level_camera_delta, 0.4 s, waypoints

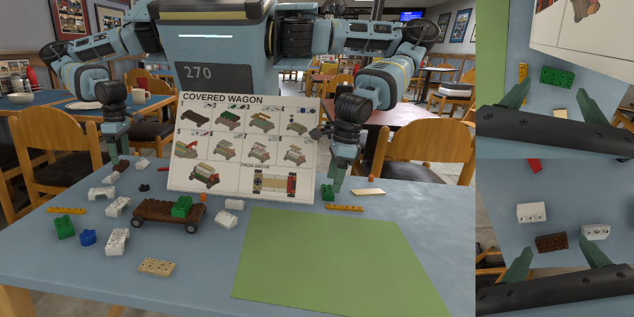R -381 350 874, 1 100 0, 0 0 -100, 82. L 279 351 718, -9 100 1, 17 1 99, 81. Base. Camera 401, 1 37 93, 100 -2 0

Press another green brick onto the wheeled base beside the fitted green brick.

R501500499500500500500 L496520502 B499500500
